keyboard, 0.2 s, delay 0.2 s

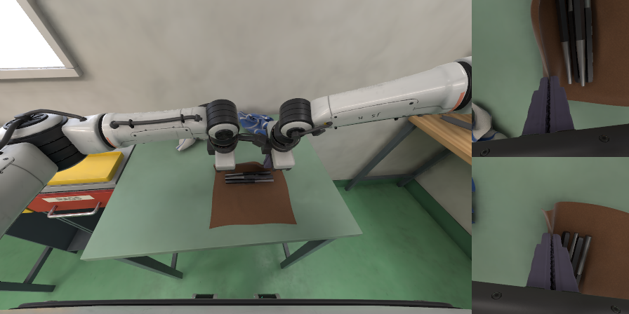R 111 425 349, -3 94 33, 7 33 -94, 2. L -32 422 345, -2 94 34, 6 34 -94, 2. Base. Head 0 48. Camera 1316, 0 74 67, 100 0 0

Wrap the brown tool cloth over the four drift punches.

R> d3 r3 s11 i8 j1 x2 L> d1 r3 s12 i7 x2
